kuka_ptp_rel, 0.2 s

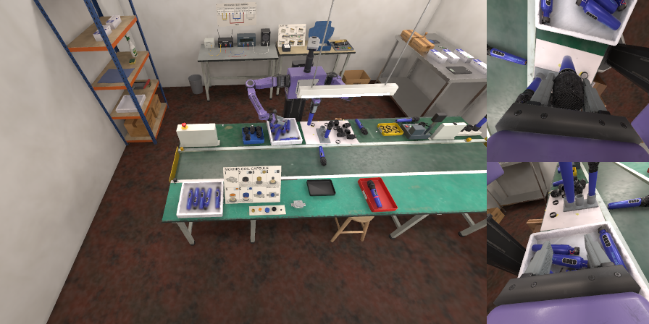R joints 121 93 37 112 -7 -75 100, 385 -260 158, -1 91 -40, 100 1 1, 62. L joints 89 18 110 103 -32 -139 -130, 405 -6 289, 0 -1 -100, -100 -1 0, 51. Torso joints 724. Base. Camera 1938 -713 1481, -63 3 -77, 7 100 -2

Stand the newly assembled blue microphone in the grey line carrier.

R: PTP_REL {A1 1.18, A2 -5.03, A3 1.04, A4 -8.65, A5 -2.60, A6 -11.85, A7 0.85}
L: PTP_REL {A1 2.33, A2 6.34, A3 -2.40, A4 2.18, A5 -0.49, A6 3.75, A7 10.35}
L: GRIP(42.4)
